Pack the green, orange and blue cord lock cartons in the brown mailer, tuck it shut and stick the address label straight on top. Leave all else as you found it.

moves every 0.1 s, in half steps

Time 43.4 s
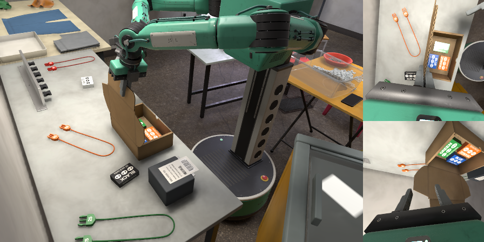C538 R440635492462565434592516464058e453593621 L454626445476597509581515557002e557556416

L507498504493500512500
L515500507486500520500
L518502510481500526500e526466493
L521502510477500530500
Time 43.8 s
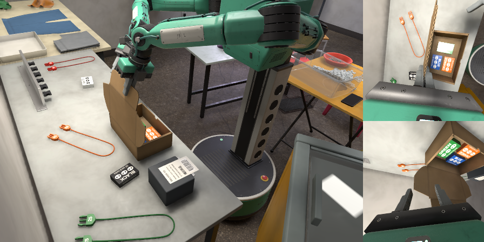C538 R440635492463565434592516464058e454593621 L457626446462593499577532555002e561551415

L519504511476500532500
L519504511477500530500
L519506511477500530500
L518506510476500532500
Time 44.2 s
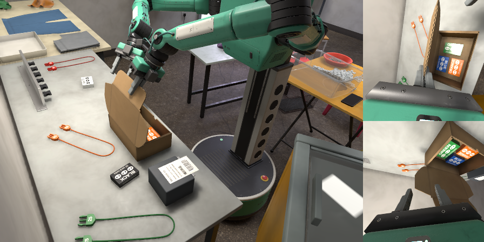C538 R440635492462565434592516464058e453593621 L460627449446583487569553550002e565544415

L516506508476500532500
L513506506477500530500e494516495
L510506506477500530500e491528492
L509508505476500532500e486540491
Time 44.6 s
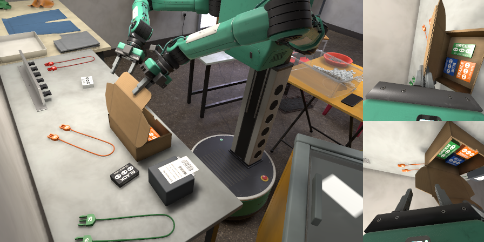C538 R440635492463565434592516464058e453593621 L463629451427563474552576538002e565546414

L509508505476500532500e484546492
L509508505476500532500e482546493
L509508505477500530500e480550496
L507508504477500530500e482566490
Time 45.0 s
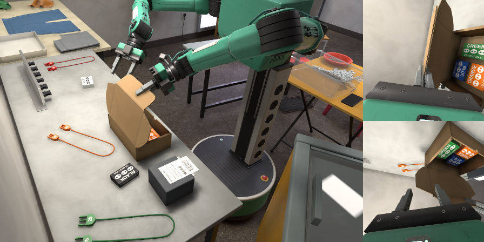C538 R440635492462565434592516464058e453593621 L465630452416541465534591525002e562555412

L504506501476500532500e486580486
L504506501476500532500
L504508501476500532500e485574496
L503506503476500532500e492586494
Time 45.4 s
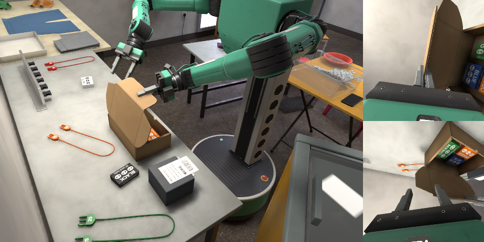C538 R440635492462565434592516464058e453592621 L465632453409515461513599510002e559569411

L504506501476500532500e497592495
Re500506497 L504506498476500532500e498586499
L503506497476500532500e499578502
Re498496496 L501506498476498532500e503582503
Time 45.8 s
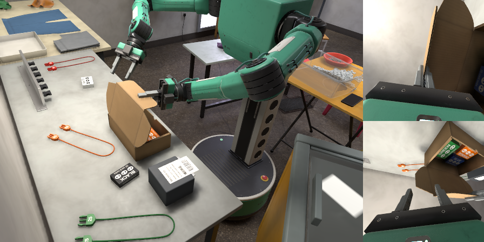C538 R440635492462565434592516463058e454593621 L465633453409489461490599494002e559586410

L501508498477498530500e503578505
L503504497482498524500e502558507
L504504498487500515518e505540504
L501500498496500505500
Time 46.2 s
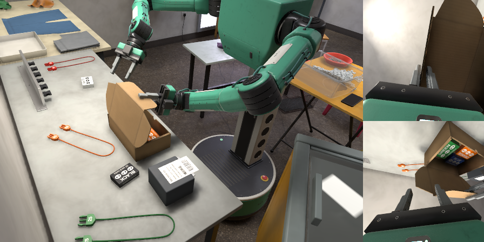C538 R440635492462565434592516464058e453592621 L465634453412472463476596484021e560598411

L500498497504498493500
L500492497513498482500
L500490497517500473535
L500488497522500471500
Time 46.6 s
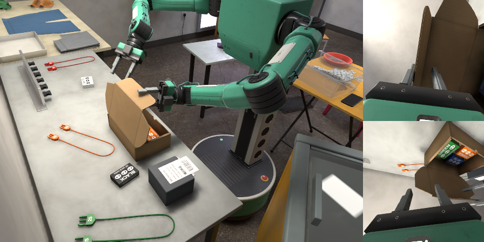C538 R440635492463565434592516464058e453592621 L465633452409488461490599493052e563596408

L501488498523500470500
L504486501524500468500e516456484
L506484502523500467500e514450486
L514482502524498471500e516454487
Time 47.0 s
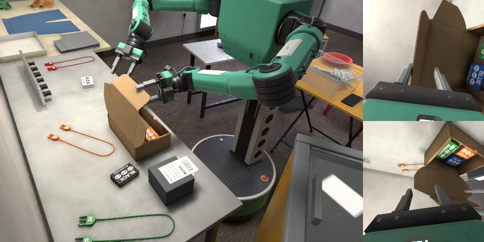C538 R440635492462565434592516464058e453592621 L465630452409516461513599510056e566587405

L526480503526496475500
L547476503530494483500
L562474500533490489503
L570478485536486494500
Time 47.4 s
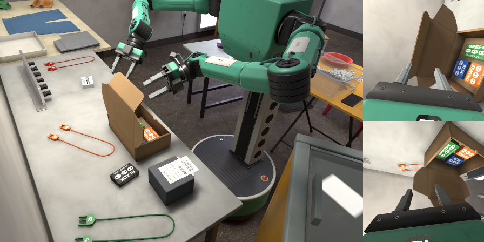C538 R440635492463565434592516464058e453592621 L475626453414535462523592532059e573582401

Re500500494 L565486469535484495500e568496468
Re498498496 L559500445535484495500e584500466
L552510429537486497500e596506466
L547516419537486497500e605508468
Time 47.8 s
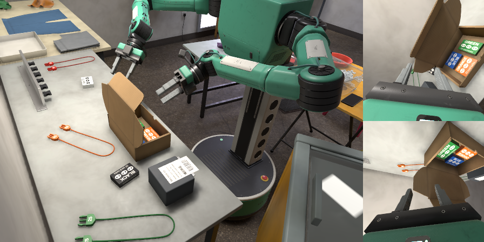C538 R440635492463565434592516464058e453592621 L485626443419546463521581554059e590582394

L548514418537486497500e604504475
L550516419535484495500e599504481
L547514419535484495500e597502487
L546514421535486495500e593498492
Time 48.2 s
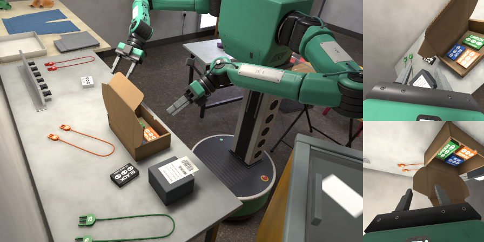C538 R440635492462565434592516464058e453592621 L496630423425558469515561578059e612582390

L544514422537486497500e586498497
L531512438537484497500e561498499
Re498500499 L512510458535484495500e528496500
Re500508497 L480508493535486495500e477496499
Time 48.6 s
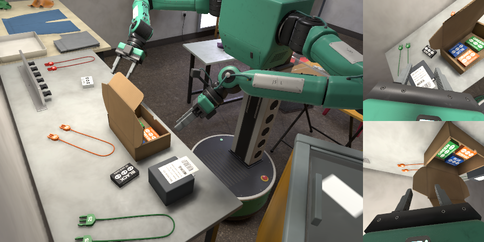C538 R440635492462565434592516464058e453591621 L501633412429567478507538592059e626582390

L448504527535486495500e439498498
L430502549535486495500e411500501
L428502555532486496500e407502505
L441498545527488496500
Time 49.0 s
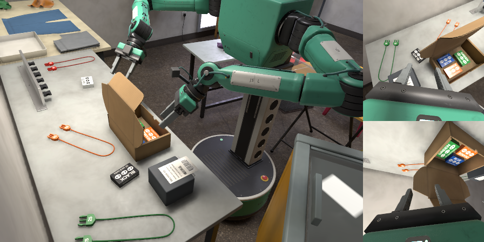C538 R440635492462565434592516464058e453592621 L487633421433574489499514599059e611581390

L460498532520492498500
L482496516
hold
L502498501500500500500
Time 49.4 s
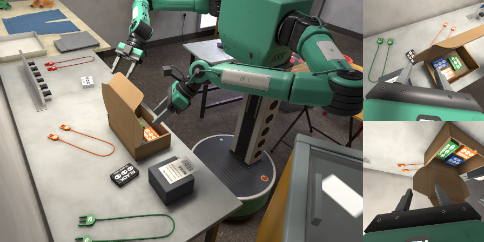C538 R440635492462565434592516464058e453592621 L483633423434575492496508600059e604582391

hold
hold
R494500492503500497500 L494502498
R483502483505498494500 L485506493501502498500
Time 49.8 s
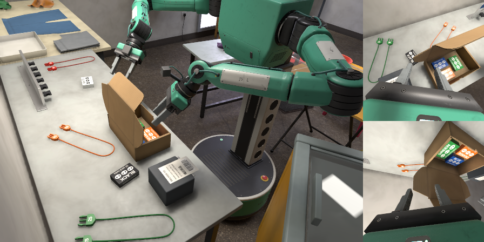C538 R440635492463566434592515464058e453592621 L482633423434575492496508600059e604582391

R469506469509496489500 L472512484503504497500
R457510458511496483500 L460518479504504495500
R456514453513496482500 L459524484503504497500
R460520454510498485500 L463528488503502497500
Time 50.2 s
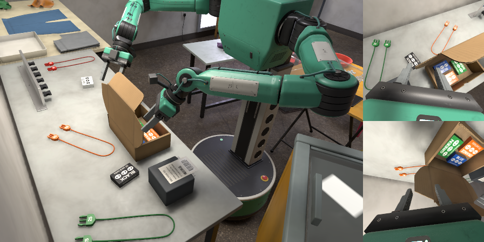C538 R430638482473575440594507467058e451590610 L473638419436577496500505600059e598583392

R474526460508498491500 L470528496e464508509
R483532467e496510452 L474528499
R491528477e498510465 L480524502
R494520485499502502497e499508476 L487516500499500502497
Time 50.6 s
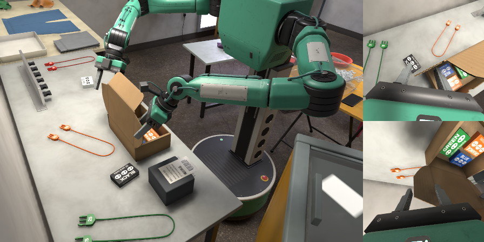C538 R427644476476577441595505468058e450591601 L468644419437577496500505600059e592585394

R501510496500504500500 L497508503500498500497
R509504502501508498493 L505502507500492500494
R516498506501514498500 L511498512500484497500
R519500508501520498495 L516500516501480496495
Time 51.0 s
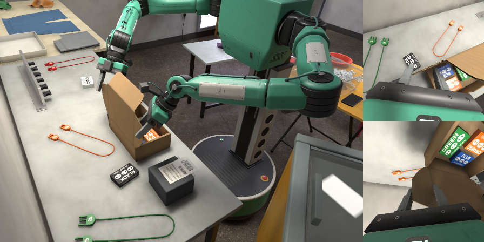C538 R428646476472578444592505461046e450592599 L469645420438578491492505600046e590586394

R522500508503524497500 L516500518503478497500
R525502505504522495494 L513500522503478497494
R526500503504520495500 L512500523503478497500
R527502502503520497489 L509500523503480497489
